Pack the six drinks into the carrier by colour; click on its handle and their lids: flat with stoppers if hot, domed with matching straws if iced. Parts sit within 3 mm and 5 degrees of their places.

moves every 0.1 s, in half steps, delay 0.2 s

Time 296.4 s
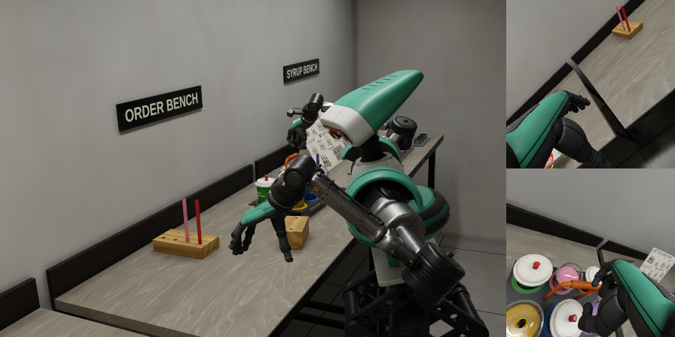C515 R532625790499600500445500584017t517524606i517570608m507544574r490540566l478539559e626604750 L500621537501600500581499442096t515512623i521394624m504394625r487393622l472396602e582622506

R418494419498476501500 L419498563501534502500
R420496418498476501500 L433498554501528502500
R420496418500476500500 L448498543501522502500
R420496418500478500500 L470500524501512502500
R420496418500478500500
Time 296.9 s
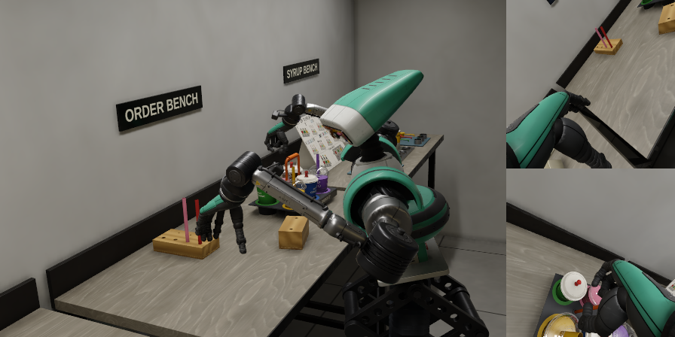C515 R512623769499600500429500571017t517524606i517570608m507544574r490540566l478539559e610606758 L479621553501600500561499420096t515512623i521394624m504394625r487393622l472396602e561611507

R420498416500476500500
R420498416500476500500
R420498418500476500500
R420498418500478500500e391522486
R420498418500478500500
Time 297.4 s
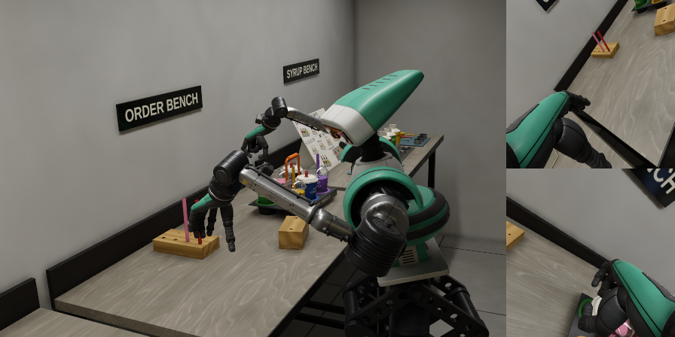C515 R490622746500600500416500554017t517524606i517570608m507544574r490540566l478539559e578615762 L476621556500600500556500417096t515512623i521394624m504394625r487393622l472396602e557609508

R420498416501478502500
R420500418501476502500
R420500418499476503500
R420502418498476501500
R420502418500478500500
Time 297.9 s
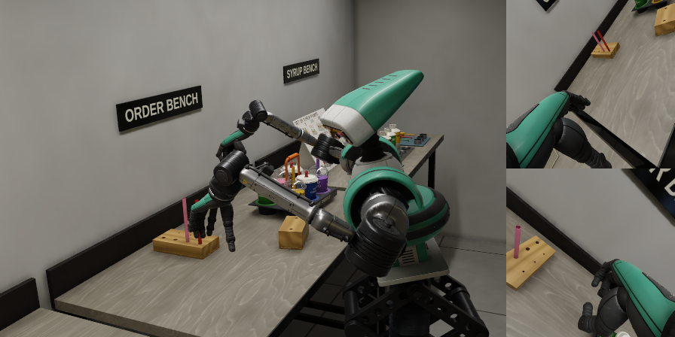C515 R472622728500600500407500538017t517524606i517570608m507544574r490540566l478539559e558617756 L476621556500600500556500417096t515512623i521394624m504394625r487393622l472396602e557609508

R420504418501478502500
R420506418501478502500
R421512420501478502500
R421514422501478502500
R429522428499478503500
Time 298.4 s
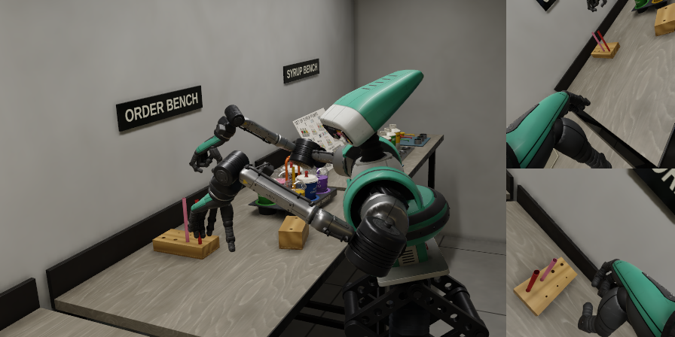C515 R452623707501600500402501519017t517524606i517570608m507544574r490540566l478539559e537617743 L476621556500600500556500417096t515512623i521394624m504394625r487393622l472396602e557609508

R439528439499482503500
R460540460499488503500
R479542479
R494530495
R498512501
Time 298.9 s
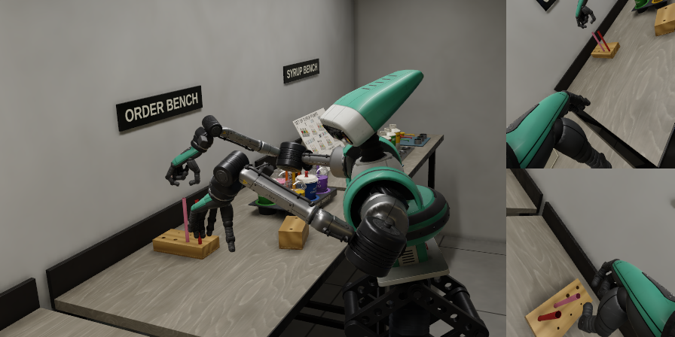C515 R436629690501600500400501502017t517524606i517570608m507544574r490540566l478539559e526617729 L475621556500600500556500417096t515512623i521394624m504394625r487393622l472396602e557609508

R501502502
hold
hold
hold
hold
R503498501
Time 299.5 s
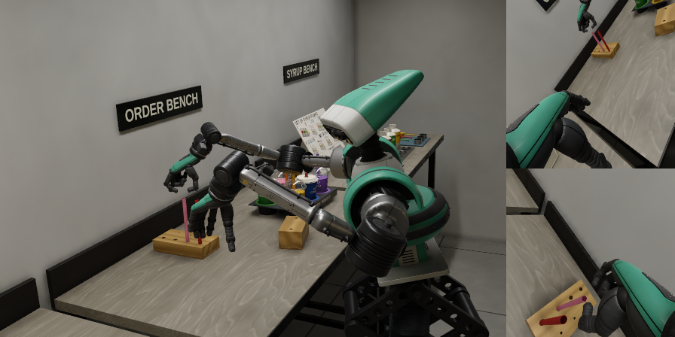C515 R435633689500600499400500502017t517524606i517570608m507544574r490540566l478539559e526619730 L476621556500600500556500417096t515512623i521394624m504394625r487393622l472396602e557609508

hold
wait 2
R501512502
R501524502502500499500
R501536502
R501538502
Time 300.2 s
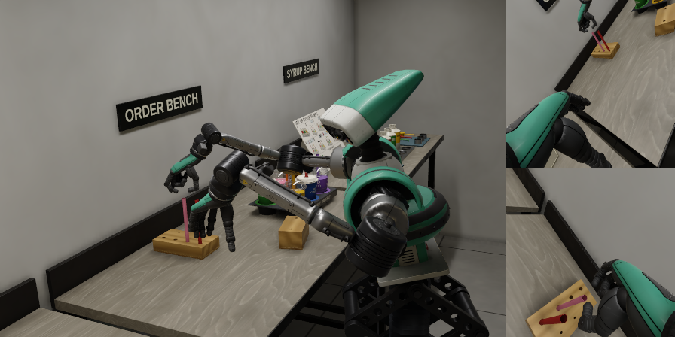C515 R435635689500600499400500502017t517524606i517570608m507544574r490540566l478539559e526619730 L476621556500600500556500417096t515512623i521394624m504394625r487393622l472396602e557609508

R503538501
R502530499
hold
R500506500
hold
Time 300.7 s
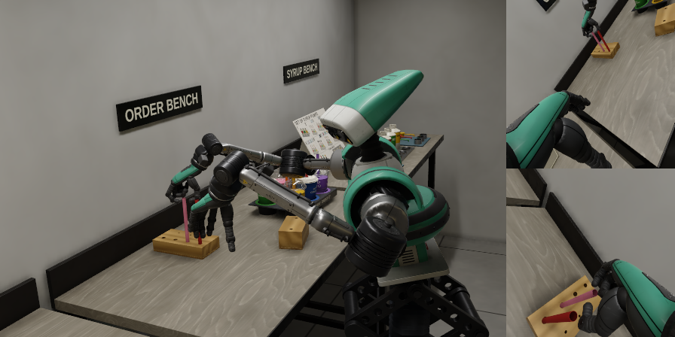C515 R435643690500600500400500502017t517524606i517570608m507544574r490540566l478539559e528623732 L476621556500600500556500417096t515512623i521394624m504394625r487393622l472396602e557609508

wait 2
Rt500505500i500495500
hold
Ri500495500
Ri501495500
Ri500495500
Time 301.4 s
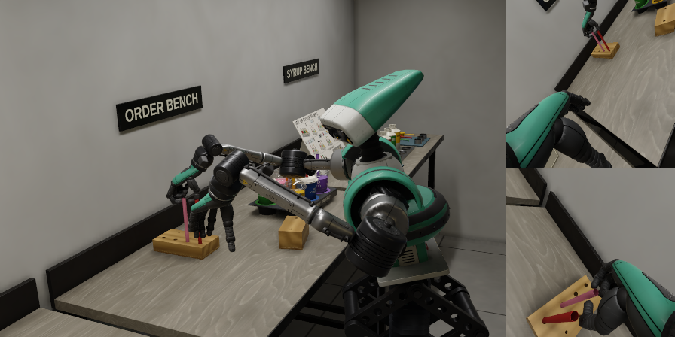C515 R435644690500600500400500502011t517528607i517566608m507544574r490540566l478539559e528624732 L476621556500600500556500417096t515512623i521394624m504394625r487393622l472396602e557609508

Rt500501500i500495500
Rt500503500i500495500
Rt501504500i501495500
Rt501504500i501495500
Rt500504500i500495500
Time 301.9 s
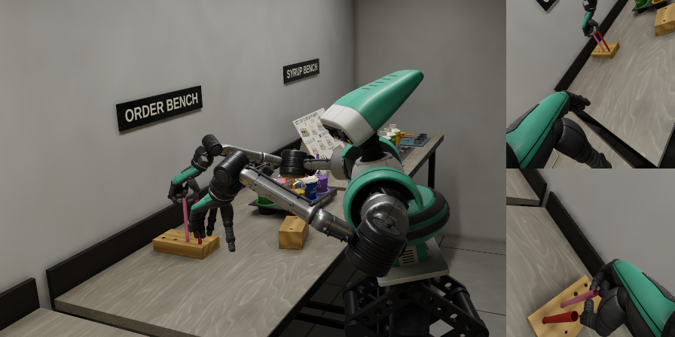C515 R435643690500600500400500502005t517531607i518559608m507544574r490540566l478539559e528624732 L476621556500600500556500417096t515512623i521394624m504394625r487393622l472396602e557609508

Rt500499499i500500499m500500499
Rr500500499l501500499
Rm500500498
Rt500501500i500499500
hold
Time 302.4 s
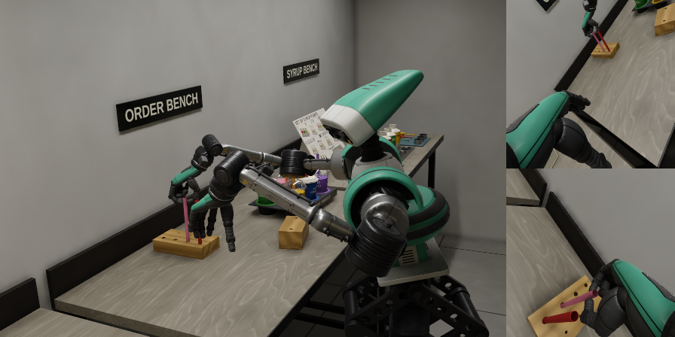C515 R435643690500600500400500502004t517532606i519557608m507544574r490540565l479539559e528624732 L476621556500600500556500417096t515512623i521394624m504394625r487393622l472396602e557609508

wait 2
R500476500
R500454500
R500426500500504500500
R501414502500508500500
R501396504500518500500
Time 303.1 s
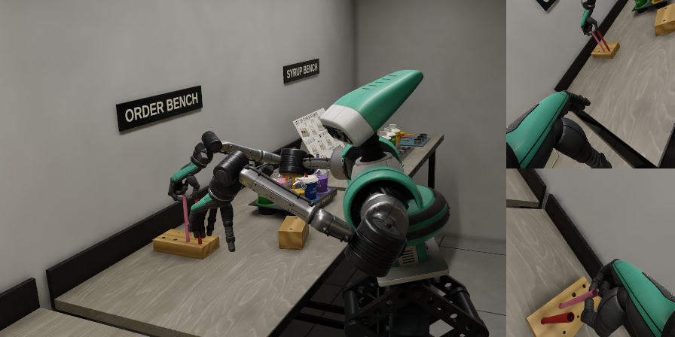C515 R435639690500600500400500502003t517532607i518557608m507544572r491540565l479539558e527622731 L475621556500600500556500417096t515512623i521394624m504394625r487393622l472396602e557609508

R500390508500530500500
R500386519500538500500e481434460
R499390532500538500500e485434459
R498404549500536500500
R499424563502534499500
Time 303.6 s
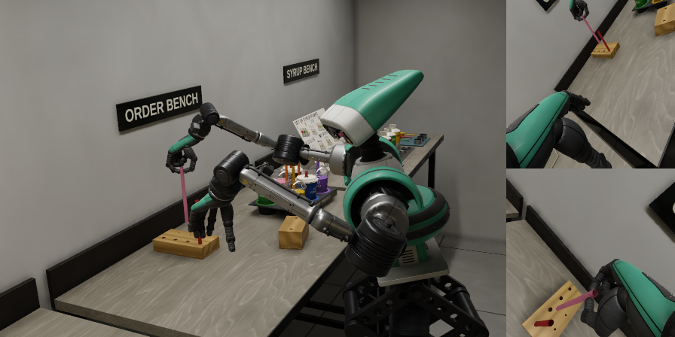C515 R435614692500600500402500520003t517532607i518557608m507544572r491540565l479539558e523608724 L476621556500600500556500417096t515512623i521394624m504394625r487393622l472396602e557609508

R500452567502530499500
R501474563500524500500
R499490538
R499496517
R500500500503500501500
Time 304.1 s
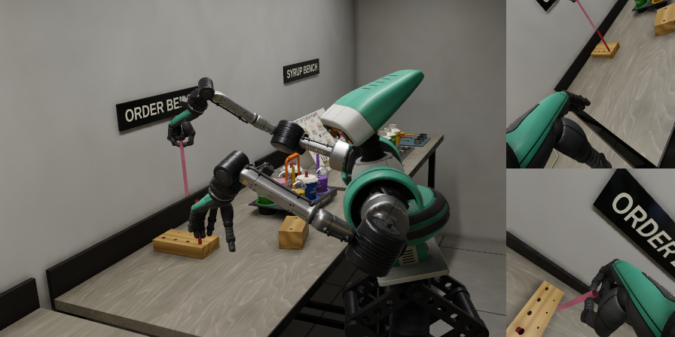C515 R434598706501600499411501546003t517532607i518557608m507544572r491540565l479539558e523596719 L476621556500600500556500417096t515512623i521394624m504394625r487393622l472396602e557609508

hold
hold
hold
B500500497
B501500489
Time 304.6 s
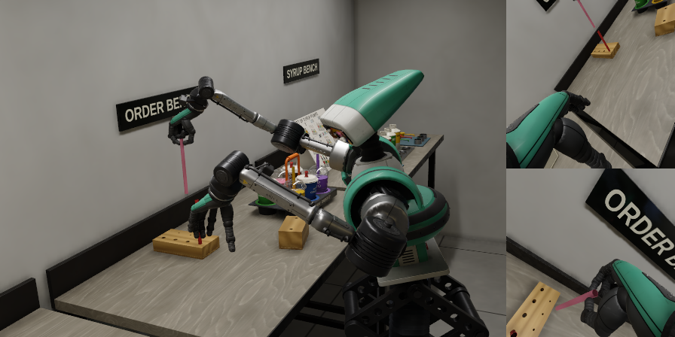C515 R434597708500600500412500548003t517532607i518557608m507544572r491540565l479539558e523596720 L476621556500600500556500417096t515512623i521394624m504394625r487393622l472396602e557609508

R501498502 B503500476
B505500463
B506499451
B507499441
B507499432
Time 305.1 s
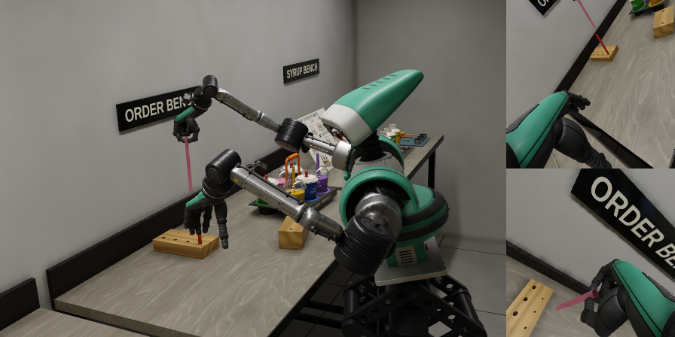C515 R438597717500600500415500553003t517532607i518557608m507544572r491540565l479539558e528596724 L471621563500600500551500414096t515512623i521394624m504394625r487393622l472396602e549609511

B508499425
B509499420
B510499417
B509499416
B509499418
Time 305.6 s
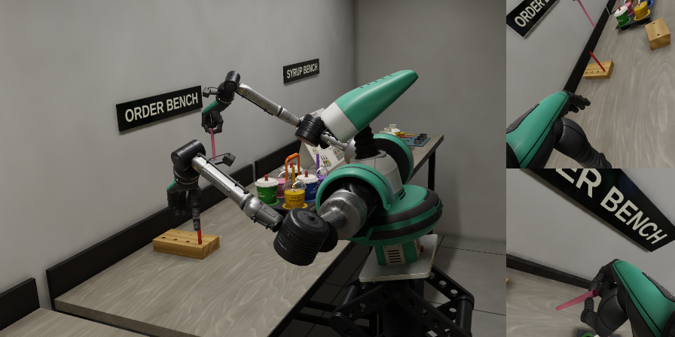C515 R462597758500600500432500574003t517532607i518557608m507544572r491540565l479539558e553596743 L453621601500600500527500404096t515512623i521394624m504394625r487393622l472396602e511609533

B508499422
B508499429
B507499437
B506500447
B505500458
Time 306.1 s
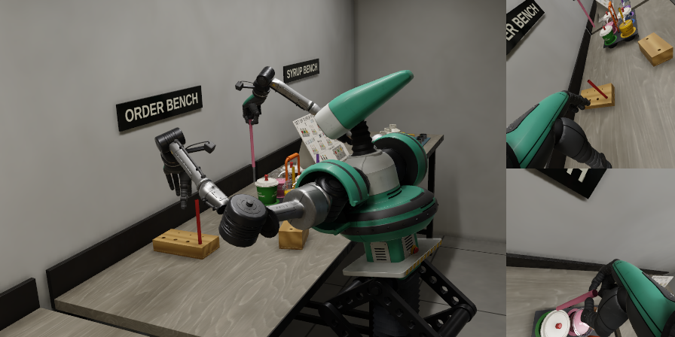C515 R497597792500600500454500589003t517532607i518557608m507544572r491540565l479539558e579596752 L446621643500600500500500400096t515512623i521394624m504394625r487393622l472396602e484609560

B504500470
B502500483
hold
hold
hold
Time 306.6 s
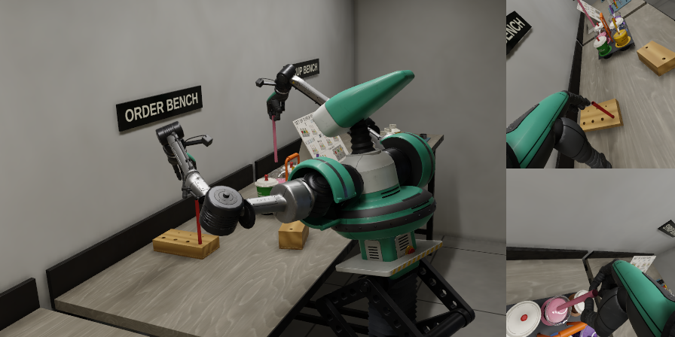C515 R514598803500600500465500594003t517532607i518557608m507544572r491540565l479539558e589596753 L446621661500600500489500401096t515512623i521394624m504394625r487393622l472396602e476609571

hold
hold
R504490507
R510482514503502501500
R517502522503504501500
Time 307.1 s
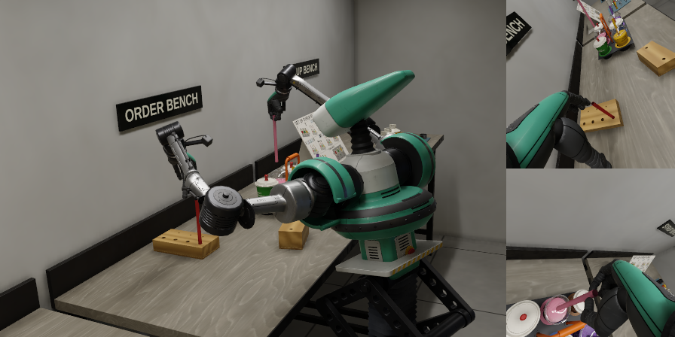C515 R514597802500600500465500594003t517532607i518557608m507544572r491540565l479539558e589595753 L446621661500600500489500401096t515512623i521394624m504394625r487393622l472396602e476609571

R519532528503504501500
R515548522
R507544510
R503526501
hold
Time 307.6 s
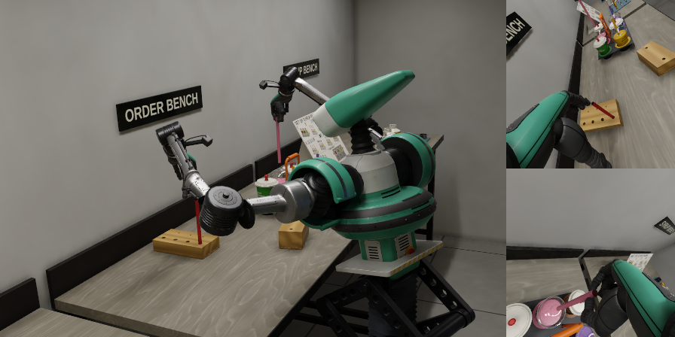C515 R517602808499600502467498594003t517532607i518557608m507544572r491540565l479539558e593600756 L446621661500600500489500401096t515512623i521394624m504394625r487393622l472396602e476609571

R499500498
hold
hold
hold
R497506499
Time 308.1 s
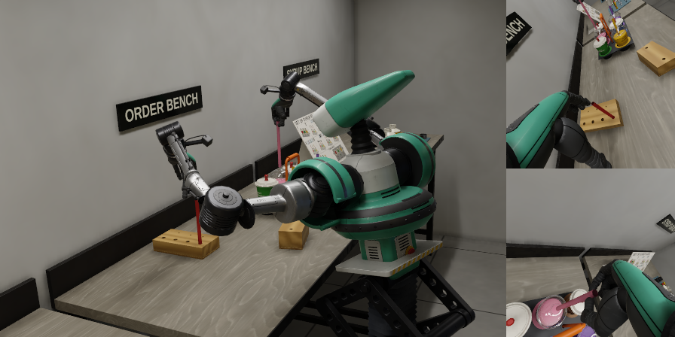C515 R517605808499600502467498594003t517532607i518557608m507544572r491540565l479539558e594601756 L446621661500600500489500401096t515512623i521394624m504394625r487393622l472396602e476609571

R497514499
R498528501
R501538502
R503554501
R502566499
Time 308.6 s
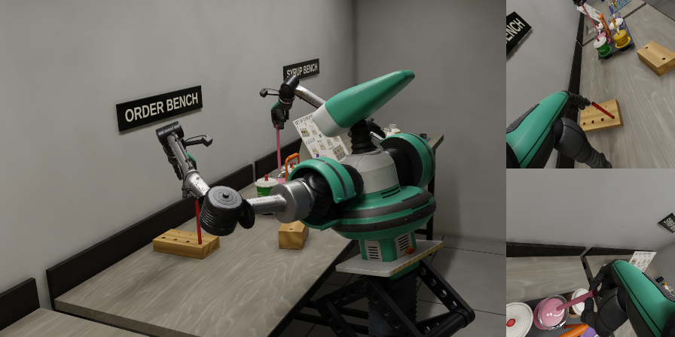C515 R517608808499600502467498594003t517532607i518557608m507544572r491540565l479539558e594602757 L446621661500600500489500401096t515512623i521394624m504394625r487393622l472396602e476609571

R499576498
R500580500
R500576500
R502568499
R502552499
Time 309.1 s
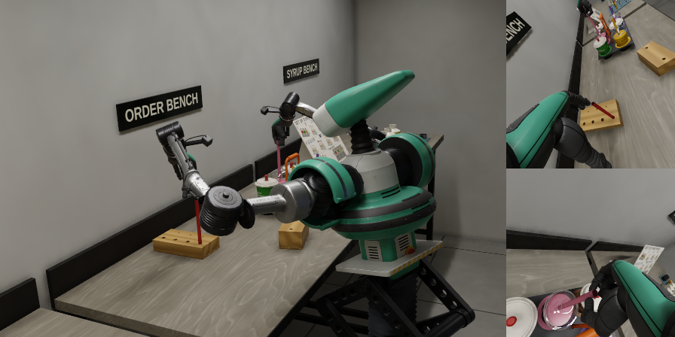C515 R517626808499600502467498594003t517532607i518557608m507544572r491540565l479539558e600611759 L446621661500600500489500401096t515512623i521394624m504394625r487393622l472396602e476609571

R502538499e506526500
R500520500
hold
R500500500
hold
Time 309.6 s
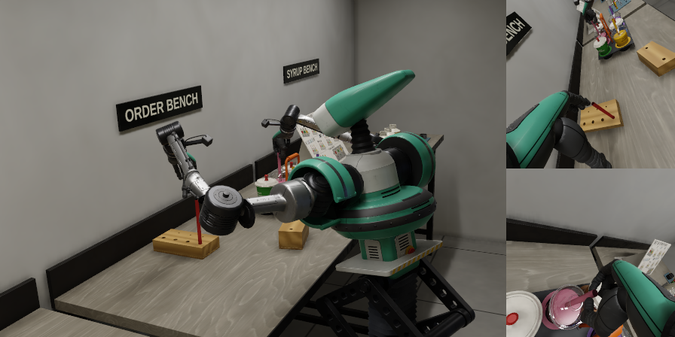C515 R517637808499600502467498594003t517532607i518557608m507544572r491540565l479539558e603618760 L446621661500600500489500401096t515512623i521394624m504394625r487393622l472396602e476609571

hold
R500508500
R502518499
R502522499
R502516499
R500512500
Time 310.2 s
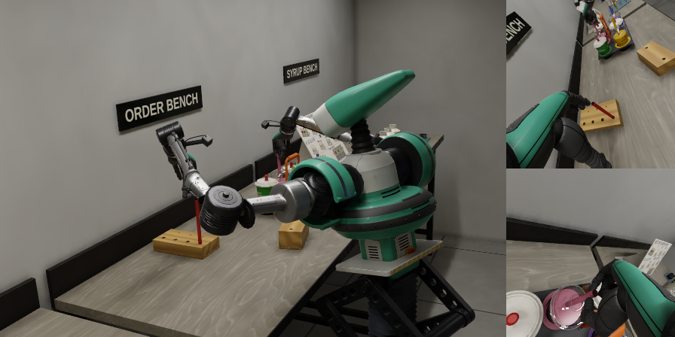C515 R517639808499600501467498594003t517532607i518557608m507544572r491540565l479539558e603620760 L446621661500600500489500401096t515512623i521394624m504394625r487393622l472396602e476609571

R500510500
R500508500
R499506498
hold
hold
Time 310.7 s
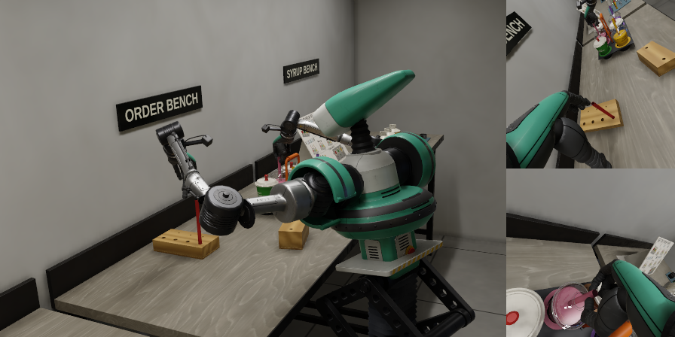C515 R517642808499600501467498594003t517532607i518557608m507544572r491540565l479539558e604620760 L446621661500600500489500401096t515512623i521394624m504394625r487393622l472396602e476609571

R500500500i500499499
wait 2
R500502500
Ri500500501
Rt500499500i500501500
R502502499t500498500i500502500
R502504499t500497501i500503500
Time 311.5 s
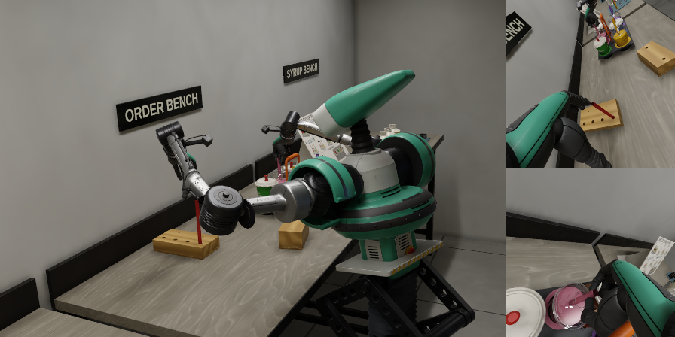C515 R517642808499600501467498594003t517532606i518557608m507544572r491540565l479539558e604621760 L446621661500600500489500401096t515512623i521394624m504394625r487393622l472396602e476609571

Rt500496500i499503500
R500500500t499492500i498510500m500500501
Ri498510500r500500501l500500501
Rt500497500i499508500
Rm500500501
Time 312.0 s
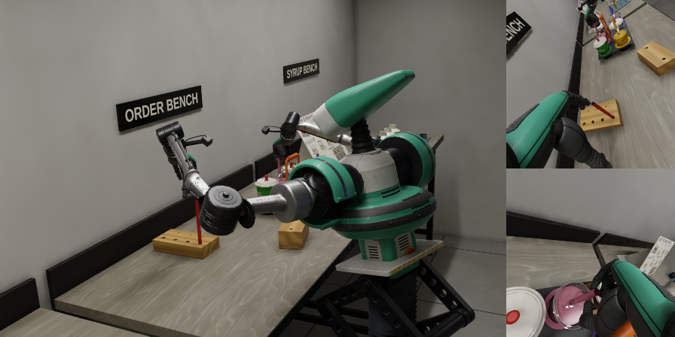C515 R517643808499600501467498594013t517526607i518564608m507544573r491540565l479539558e604621760 L446621661500600500489500401096t515512623i521394624m504394625r487393622l472396602e476609571

hold
R500488500
R500466500
R506442498
R513426496
R537422493
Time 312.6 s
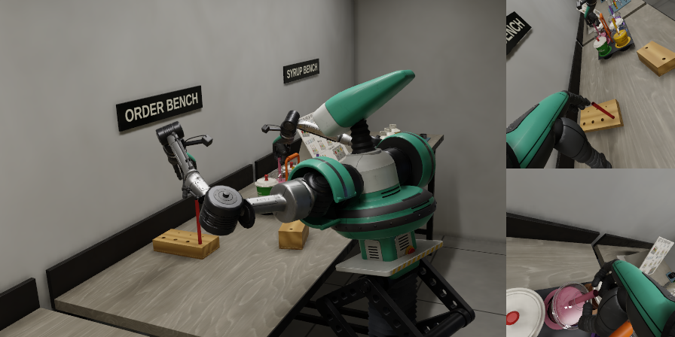C515 R517641808499600501467498594017t517524607i517570608m507544574r491540566l479539559e604620760 L446621661500600500489500401096t515512623i521394624m504394625r487393622l472396602e476609571

R567430486
R595446481
R608460477
R612472478
R614480475
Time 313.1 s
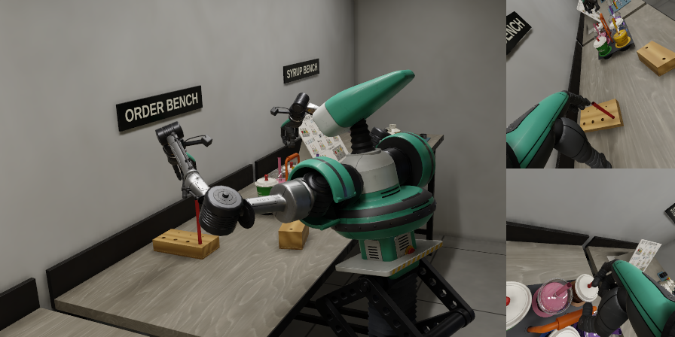C515 R529624805499600502467498594017t517524607i517570608m507544574r491540566l479539559e612614761 L446621661500600500489500401096t515512623i521394624m504394625r487393622l472396602e476609571

R616486475
R616490475
R612492478
R609496479
R597498481
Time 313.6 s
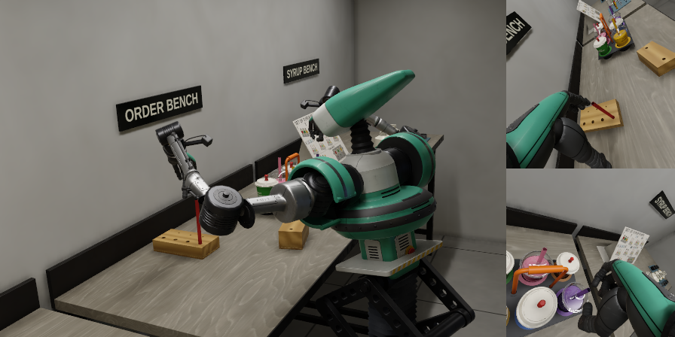C515 R557618799499600502467497594017t517524607i517570608m507544574r491540566l479539559e638614759 L446621661500600500489500401096t515512623i521394624m504394625r487393622l472396602e476609571

R578498482
R553498488
R525500494
hold
hold
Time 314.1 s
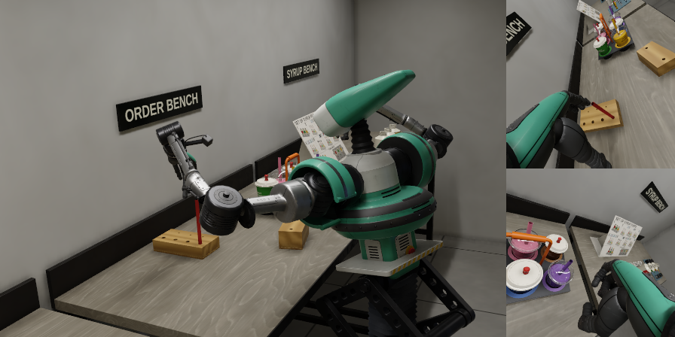C515 R579618795499600502467498594017t517524607i517570608m507544574r491540566l479539559e658613749 L446621661500600500489500401096t515512623i521394624m504394625r487393622l472396602e476609571

hold
hold
hold
hold
hold
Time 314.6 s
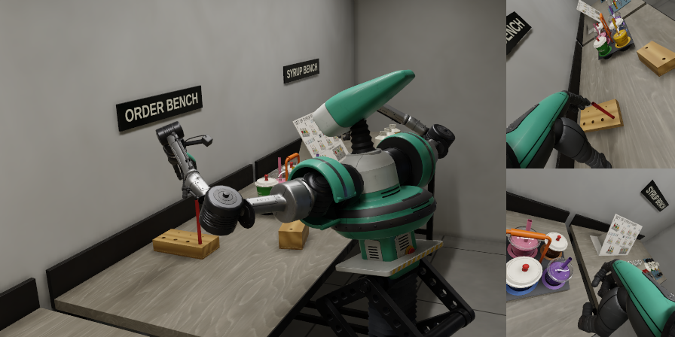C515 R580618795499600502467498594017t517524607i517570608m507544574r491540566l479539559e659612748 L446621661500600500489500401096t515512623i521394624m504394625r487393622l472396602e476609571

hold
hold
hold
hold
hold
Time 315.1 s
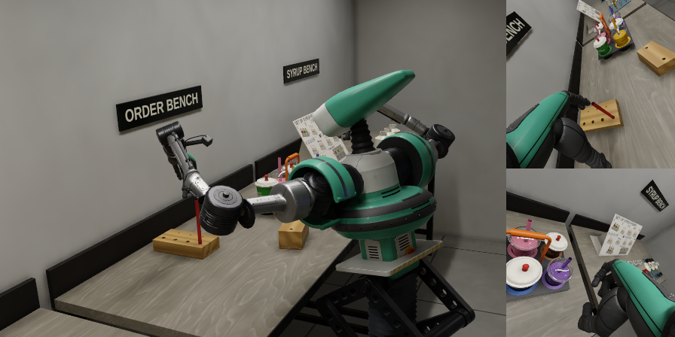C515 R580618795499600502467498594017t517524607i517570608m507544574r491540566l479539559e659612748 L446621661500600500489500401096t515512623i521394624m504394625r487393622l472396602e476609571

done
